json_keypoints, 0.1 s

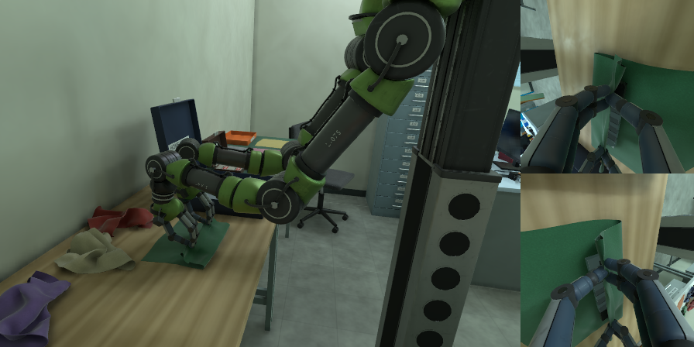R 543 -81 870, -55 4 -84, -84 0 55, 0, tips 0 -8 145, 12 4 146, -12 3 147. L 542 64 870, -55 -5 -84, 84 0 -55, 0, tips 0 6 145, 12 -4 146, -12 -4 147. Base. Camera 219 847 1356, 15 -94 -31, -98 -18 5
{"right": {"points": [608.3, -86.8, 969.9, 551.0, -81.5, 864.1, 534.3, -81.5, 875.1], "thumb": [0.0, -7.9, 145.3], "index": [11.5, 4.2, 146.2], "middle": [-11.5, 2.9, 147.0]}, "left": {"points": [607.3, 70.5, 970.3, 550.3, 64.4, 864.4, 533.5, 64.3, 875.3], "thumb": [0.0, 6.2, 144.9], "index": [11.5, -4.0, 146.1], "middle": [-11.5, -3.6, 146.5]}, "base": [0.0, 0.0, 0.000]}

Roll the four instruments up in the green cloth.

{"right": {"points": [587.5, -86.5, 972.3, 547.4, -81.5, 858.8, 528.6, -81.5, 867.3], "thumb": [0.0, 13.8, 133.2], "index": [11.5, -11.4, 138.2], "middle": [-11.5, -15.7, 137.4]}, "left": {"points": [585.7, 69.4, 972.5, 545.9, 64.4, 858.9, 527.6, 64.3, 867.1], "thumb": [0.0, -14.4, 133.4], "index": [11.5, 11.9, 138.4], "middle": [-11.5, 12.4, 138.3]}, "base": [-0.1, -0.1, 0.000]}
